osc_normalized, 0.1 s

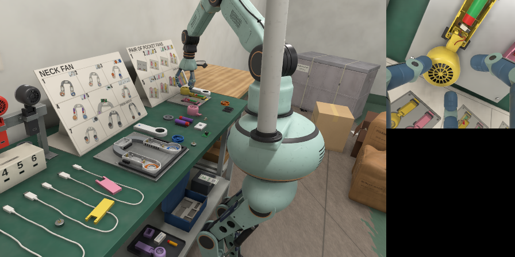R 481 -331 868, 1 -1 -100, -6 100 -1, 52, tips 0 -33 146, 30 17 146, -29 17 146. Base. Camera -227 934 1315, 41 -80 -44, -87 -49 8

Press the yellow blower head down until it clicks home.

[-0.064, 0.045, -0.017, 0.000, 0.000, 0.000, 0.25, 0.000, -0.007, 0.000, 0.000, 0.000, 0.000, 0.000, 0.000, 0.000, 0.000, 0.000, 0.000]
